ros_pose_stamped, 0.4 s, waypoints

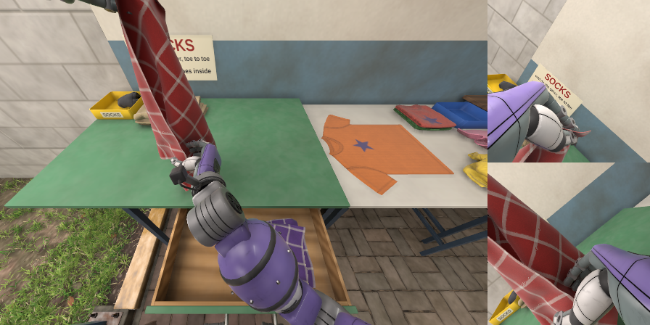R 470 153 991, 48 82 -31, 86 -51 0, 40, tips 15 19 125, 21 74 125, 4 75 126, -13 75 122. L 533 161 1281, 64 -69 -33, -74 -68 0, 0, tips 15 -43 124, 22 -52 126, 4 -47 126, -13 -47 122. Base. Head 0 48. Camera 173 0 1285, 67 0 -74, 0 -100 0
right_pose: {position: {x: 0.4700, y: 0.1533, z: 0.9910}, orientation: {x: -0.701, y: -0.402, z: -0.512, w: 0.292}}
right_gripper: {position: 0.0404}
right_thumb: {thumb_x: 0.0150, thumb_y: 0.0190, thumb_z: 0.1246}
right_index: {index_x: 0.0208, index_y: 0.0740, index_z: 0.1255}
right_middle: {middle_x: 0.0039, middle_y: 0.0748, middle_z: 0.1255}
right_ring: {ring_x: -0.0128, ring_y: 0.0752, ring_z: 0.1220}
left_pose: {position: {x: 0.5332, y: 0.1609, z: 1.2814}, orientation: {x: 0.748, y: -0.329, z: 0.528, w: 0.233}}
left_gripper: {position: 0.0000}
left_thumb: {thumb_x: 0.0148, thumb_y: -0.0430, thumb_z: 0.1240}
left_index: {index_x: 0.0224, index_y: -0.0522, index_z: 0.1263}
left_middle: {middle_x: 0.0038, middle_y: -0.0469, middle_z: 0.1262}
left_ring: {ring_x: -0.0128, ring_y: -0.0468, ring_z: 0.1220}
base: {forward: 0.0000, left: 0.0000, turn_left: 0.000}
head: {pan: -0.001, tilt: 0.837}

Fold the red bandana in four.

right_pose: {position: {x: 0.4708, y: 0.1530, z: 0.9908}, orientation: {x: -0.701, y: -0.402, z: -0.512, w: 0.292}}
right_gripper: {position: 0.0408}
right_thumb: {thumb_x: 0.0149, thumb_y: 0.0196, thumb_z: 0.1246}
right_middle: {middle_x: 0.0038, middle_y: 0.0757, middle_z: 0.1256}
right_ring: {ring_x: -0.0128, ring_y: 0.0759, ring_z: 0.1220}
left_pose: {position: {x: 0.5337, y: 0.1610, z: 1.2823}, orientation: {x: 0.747, y: -0.328, z: 0.528, w: 0.233}}
left_thumb: {thumb_x: 0.0206, thumb_y: -0.0805, thumb_z: 0.1019}
left_index: {index_x: 0.0180, index_y: -0.0260, index_z: 0.1127}
left_middle: {middle_x: 0.0057, middle_y: -0.0348, middle_z: 0.1183}
left_ring: {ring_x: -0.0120, ring_y: -0.0476, ring_z: 0.1219}
base: {forward: -0.0008, left: 0.0001, turn_left: 0.000}
head: {pan: -0.001, tilt: 0.835}
